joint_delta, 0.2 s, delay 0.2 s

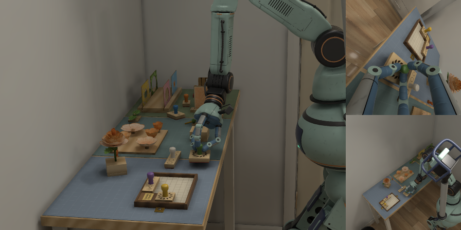R joints -4 40 130 -75 -51 64, 374 220 861, 18 77 -62, 92 10 39, 14, tips 0 -14 146, 16 9 146, -11 6 146. Torso joints 285. Base. Camera 116 1807 1502, 20 -93 -32, -98 -19 -4

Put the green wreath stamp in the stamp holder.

R373496438590542570486t500517491i477486485m521489485 B500500500
